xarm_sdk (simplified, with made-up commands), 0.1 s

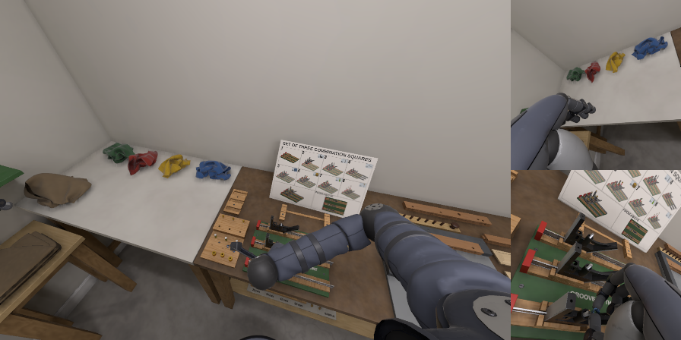R 361 -144 76, 0 0 -100, 65 -76 0, 0, tips 17 34 107, 19 55 108, 7 44 69, -10 41 61, -21 40 56. L 372 371 478, 0 0 -100, -100 0 0, 96, tips 15 12 123, 21 -106 124, 4 -106 125, -13 -107 122, -28 -104 102. Base. Camera 131 -19 745, 71 -18 -68, -24 -97 0
right.set_servo_cartesian([360.7, -144.1, 75.7, 179.9, 0.2, 40.4])
right.set_gripper_position(1)
right.move_thumb(17.2, 33.9, 106.7)
right.move_index(18.7, 54.6, 108.4)
right.move_middle(6.6, 43.5, 68.7)
right.move_ring(-9.5, 41.2, 61.2)
right.move_little(-20.9, 40.2, 55.5)
left.set_servo_cartesian([372.1, 371.5, 478.3, -180.0, -0.1, -90.0])
left.set_gripper_position(850)
left.move_thumb(15.1, 12.0, 123.1)
left.move_index(21.1, -105.7, 124.2)
left.move_middle(4.0, -106.2, 125.3)
left.move_ring(-12.5, -106.9, 121.5)
left.move_little(-28.1, -104.4, 102.2)
base.move(0.0, 0.0, 0.0)

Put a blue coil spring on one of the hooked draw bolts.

right.set_servo_cartesian([363.6, -144.3, 72.7, 176.3, 0.1, 40.4])
right.set_gripper_position(4)
right.move_thumb(17.2, 34.0, 105.2)
right.move_index(18.9, 52.0, 107.1)
right.move_middle(6.5, 43.5, 68.6)
right.move_ring(-9.6, 41.4, 61.1)
right.move_little(-20.6, 40.2, 55.5)
left.set_servo_cartesian([371.7, 370.9, 478.5, -180.0, -0.1, -90.0])
